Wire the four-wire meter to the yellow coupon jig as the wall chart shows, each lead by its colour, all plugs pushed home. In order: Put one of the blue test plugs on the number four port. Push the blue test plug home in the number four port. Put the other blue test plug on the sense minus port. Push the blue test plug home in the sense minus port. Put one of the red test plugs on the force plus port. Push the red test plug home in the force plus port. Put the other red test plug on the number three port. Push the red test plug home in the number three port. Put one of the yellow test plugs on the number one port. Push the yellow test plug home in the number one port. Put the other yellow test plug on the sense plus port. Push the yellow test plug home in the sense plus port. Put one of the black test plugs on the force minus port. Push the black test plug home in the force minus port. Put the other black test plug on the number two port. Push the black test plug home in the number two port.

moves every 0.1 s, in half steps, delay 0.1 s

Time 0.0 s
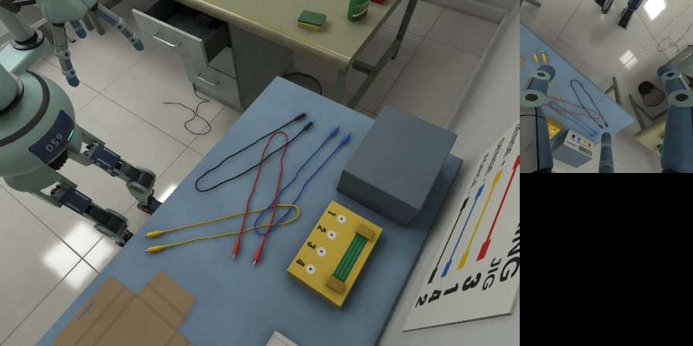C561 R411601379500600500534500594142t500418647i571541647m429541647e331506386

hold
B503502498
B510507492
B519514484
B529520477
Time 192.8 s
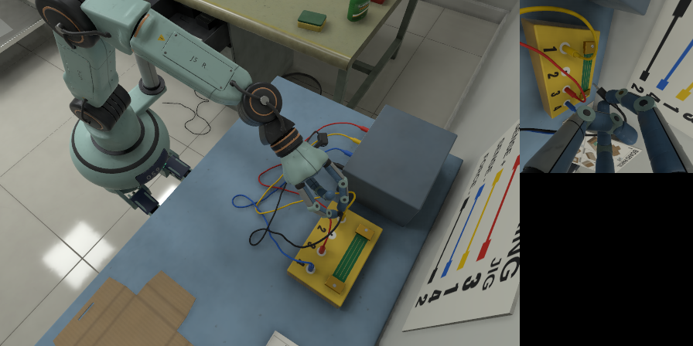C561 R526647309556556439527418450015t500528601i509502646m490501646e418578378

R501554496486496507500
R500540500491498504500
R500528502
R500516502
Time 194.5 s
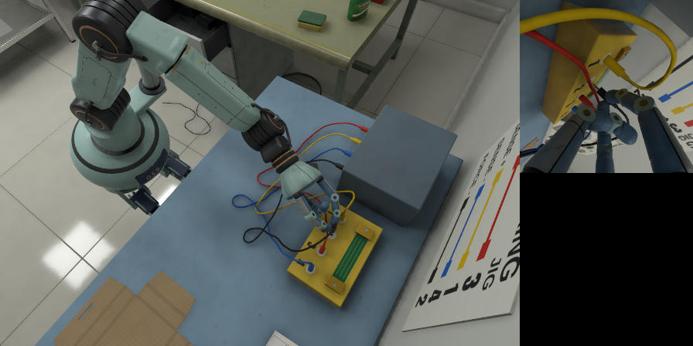C561 R526663308555535424535408482015t500528601i509502646m490501646e429585376

R501506494
R501506494
R498506498
R498508500
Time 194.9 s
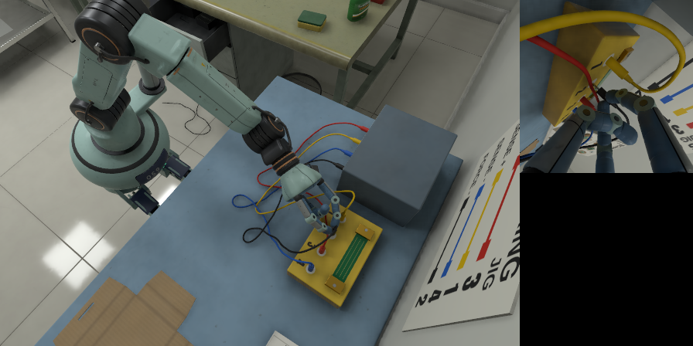C561 R526665307555536424535408482015t500528601i509502646m490501646e429586375

R500510500
R500512500
R500510502
hold
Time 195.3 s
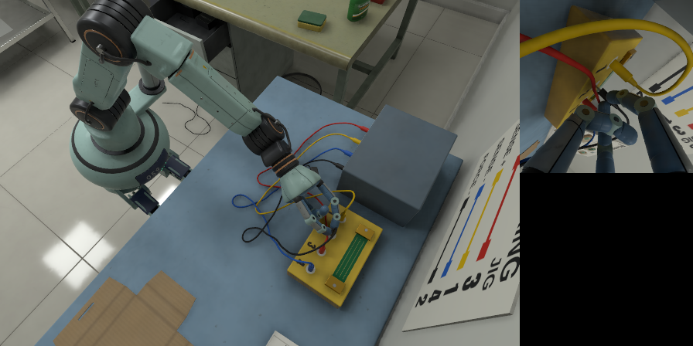C561 R526666307555535424535408482016t500528601i508505646m489503647e430586375

hold
hold
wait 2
Ri502501499m498502499
Ri508505499m492505499
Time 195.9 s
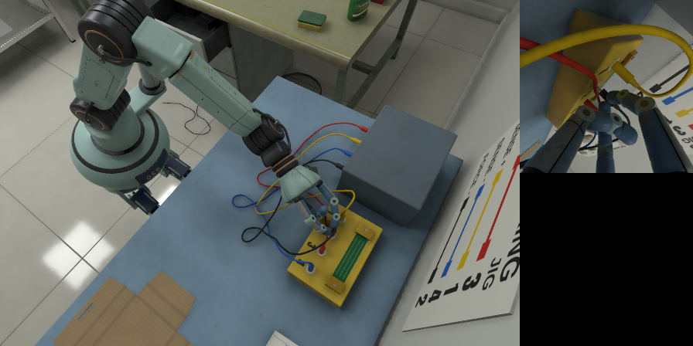C561 R526667307555535424535408482016t500528601i508505646m489503647e430586375

Rt500500501
Ri510506500m491505500
Ri505503501m497503501
Ri501501501m500501501
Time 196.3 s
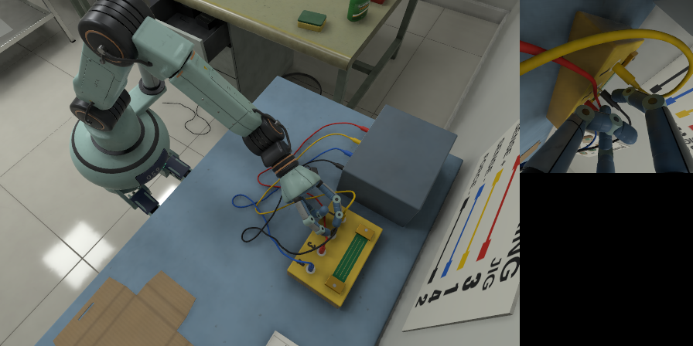C561 R526667307555536424535408482027t500528602i516509645m483508645e431586375

Rt500500498i500499503
Ri497497502m501500501
Ri499498502
Ri499500500
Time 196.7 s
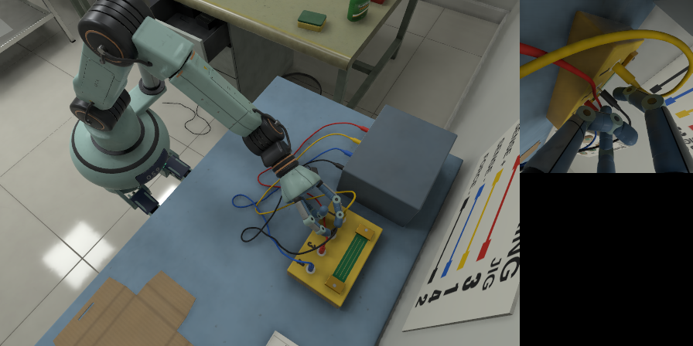C561 R526667307555536424535408482027t500528601i516509647m484509646e430586375

Rt500500501
Ri501501499
R500500498t500500501
R501496496503490497500t500500501
R499492494508478493500t500500501
R495490493510474492500
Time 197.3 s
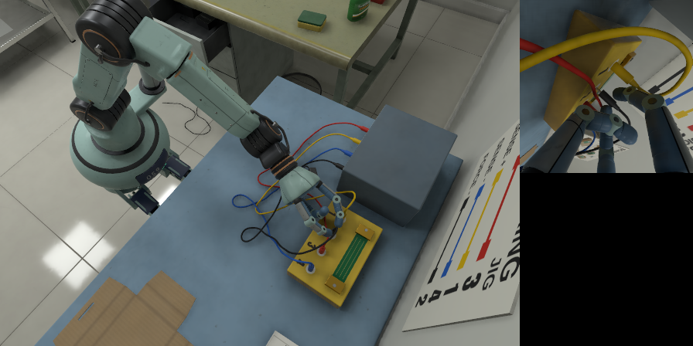C561 R526666307559536428535408483027t500528602i516509647m484509646e430586375

R497490493510472494500
R499492494508474493500
R498496498505484495500
R498498500
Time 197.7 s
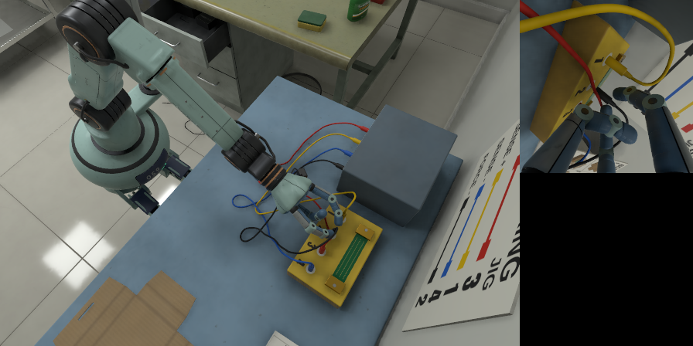C561 R526665306573536442533407483027t500528602i517509647m485509646e424583372

hold
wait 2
Ri490495499m510495499
hold
Ri490494499
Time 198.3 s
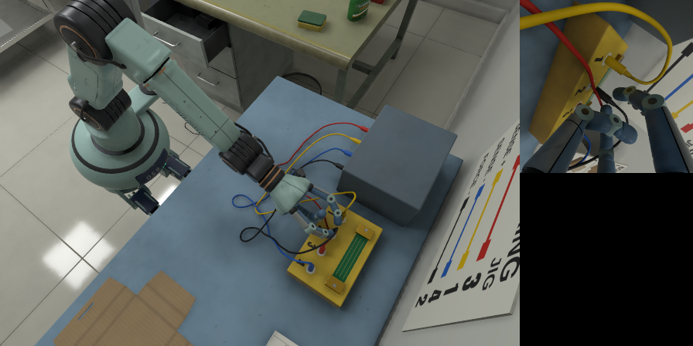C561 R526664306574536444533407483025t500528602i515509647m486508646e423583372

Ri491495498m507496498
Ri488493496m510494497
Ri486493494m512493495
Ri484492491m514493493
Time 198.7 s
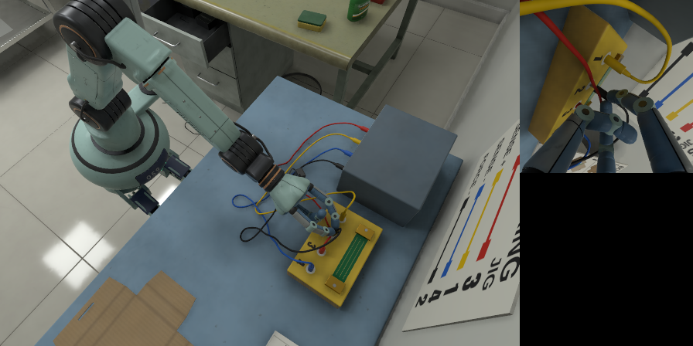C561 R526664306574536444533407484015t500528602i508504648m491504647e423583372

Ri483493489m517493490
Rt500500498i485495490m518495489
hold
hold
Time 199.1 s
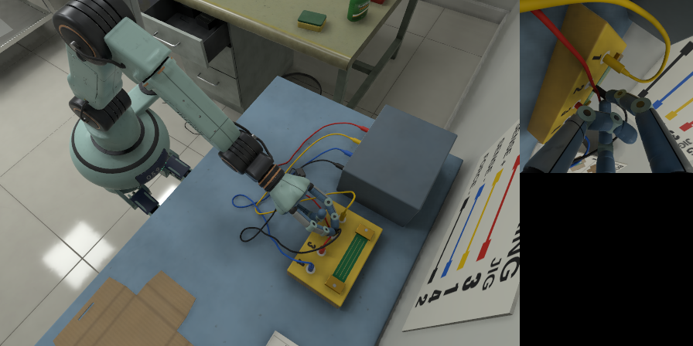C561 R526664306574536443532407484014t500528602i508503648m491503648e423583372

hold
Ri504502500m494503500
Rt500500501i507504500m492505499
Rt500500502i509505501m491504500
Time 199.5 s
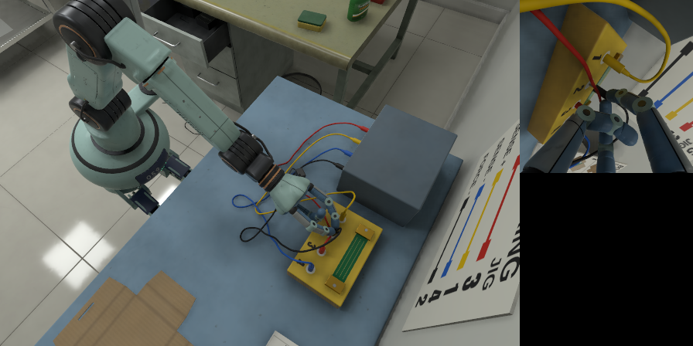C561 R526664306574536443532407484015t500528600i509503647m492503647e423583372

Ri506503501m492504501
Ri500501500m498501501
Ri497500499m501501501
Rt500500498
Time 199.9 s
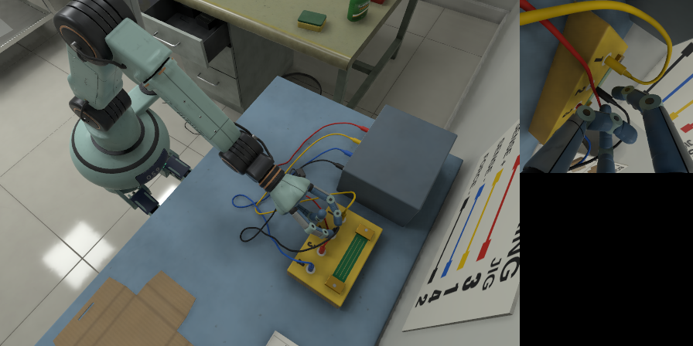C561 R526664307574536444533407483026t500528602i516507648m485507646e423583372

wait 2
R502500500
Rt500500501
hold
Rt500500502
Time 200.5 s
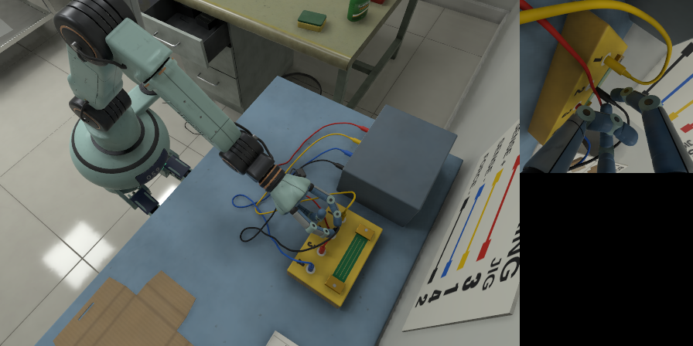C561 R526664306574536444533407483023t500528601i514507647m487507647e424583372

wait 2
R500496498
R500492498502504502500
R500490498501510504500
R502490500501516504500
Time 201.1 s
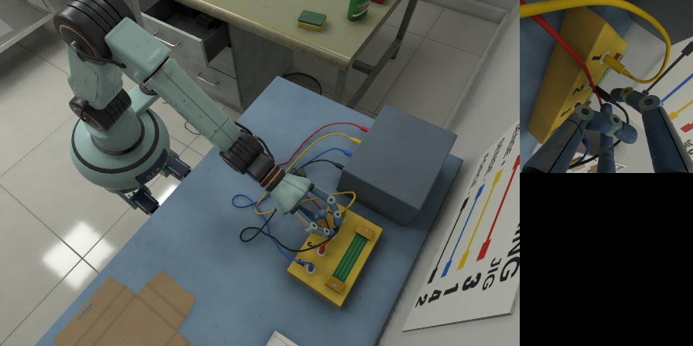C561 R526663306573537443533407483023t500528603i514507647m487507647e423583372

R502494500505518507500
R504496501506520510500
R504496501510520508500
R502498502514518509500
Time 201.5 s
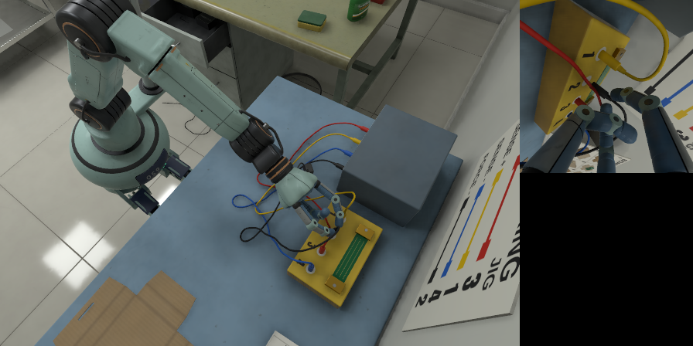C561 R526662306563542435535410476023t500528603i514507647m487507647e424583374

R502498500517516508500
R502498500517514508500
R502498500515512505500
R502498500514508503500
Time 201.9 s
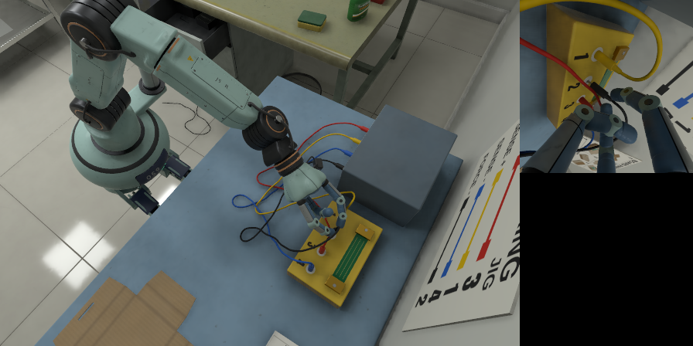C561 R526662306552554433537416461023t500528603i514507647m487507647e425583375

R500500500510504502500
R500500500506502501500
hold
hold
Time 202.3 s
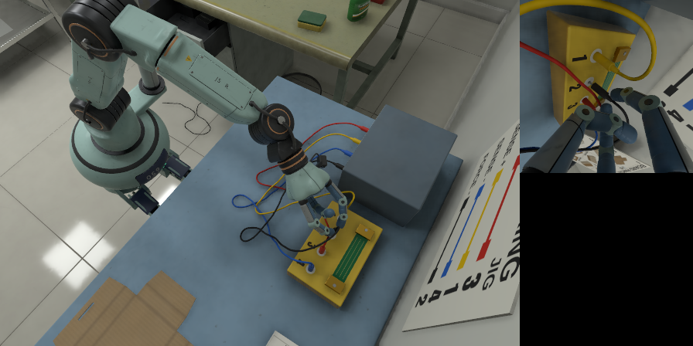C561 R526662306548559436536420453023t500528603i514507647m487507647e426583375

hold
Ri503502500m496502500
hold
Rm497502500
hold
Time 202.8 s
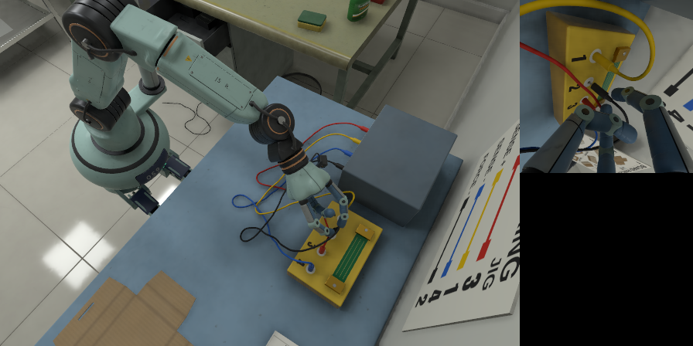C561 R527662306548560436536420453025t500528603i515509647m485508646e426583375

hold
hold
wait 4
R503500497
R505502495498502498500
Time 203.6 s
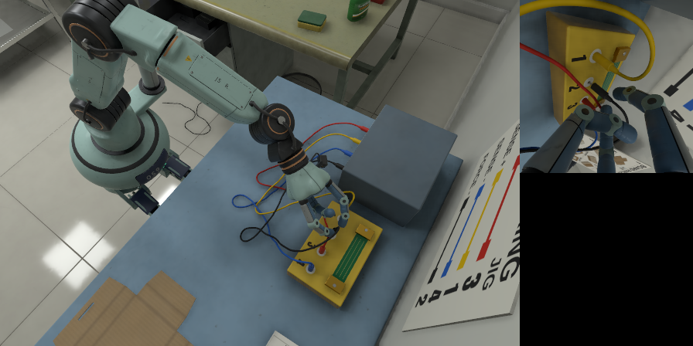C561 R527662306548560436536420453027t500528603i517509647m485509646e426583375

R505502497
hold
hold
hold
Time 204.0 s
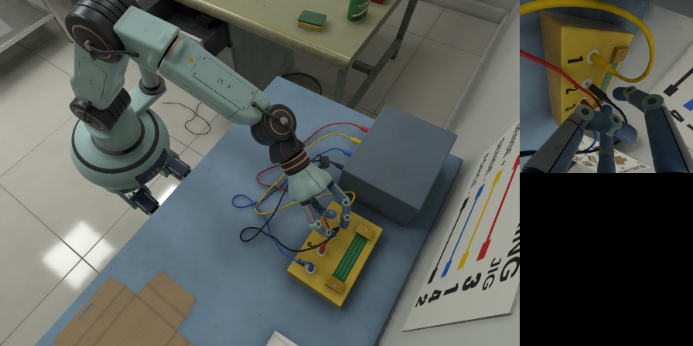C561 R527662306548559435535419453027t500528603i517509647m485509646e427584375

Ri492496500m508495500
Ri490494499m510494499
Ri490494498
hold
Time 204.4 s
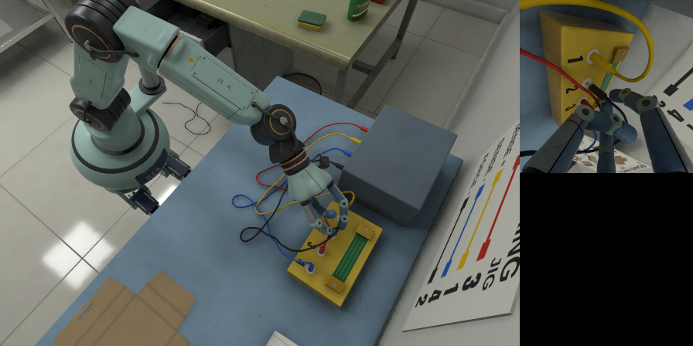C561 R527662306548559435535419453017t500528603i510506647m491505647e427584375

Ri491496497m507497498
Ri488495495m510496496
Rt500500499i485493492m513495494
Rt500500498i482493489m515495491
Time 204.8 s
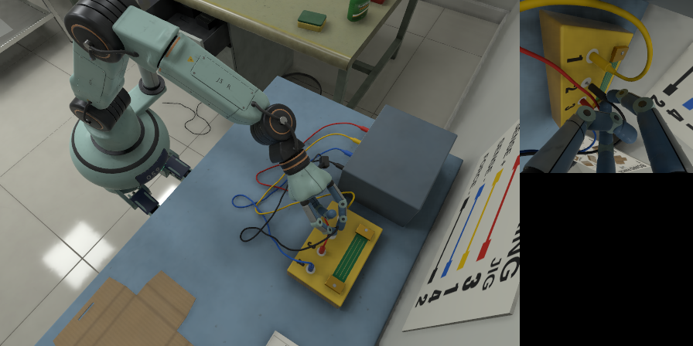C561 R527662306548558435535419453015t500528603i509504647m491503647e426584375

Ri481493488m518495489
Ri480495488m519496489
hold
hold
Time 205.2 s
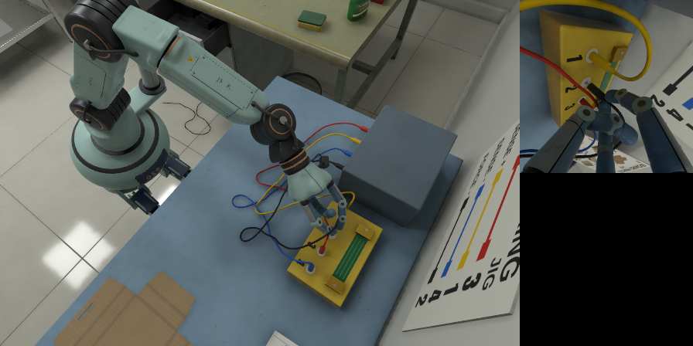C561 R527662306548558435535419453014t500528601i508502646m492502646e426584375

R498512500
R496520499
R498522500
R500520500
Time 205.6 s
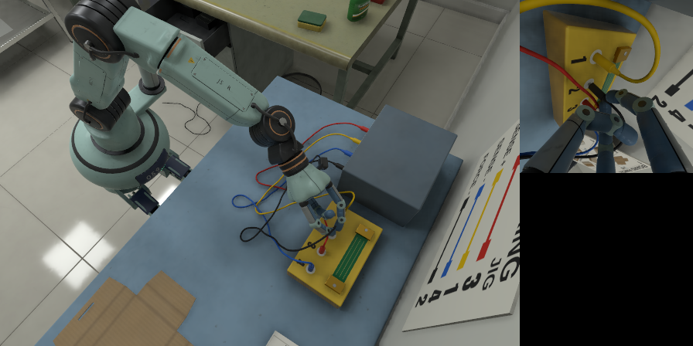C561 R527663306549558435535419453014t500528601i508504647m492503646e427584375

R500520500i495498497m504499498
R502520498i493495496m506497497
R500516498i491493494m509495496
Ri488491492m512492493
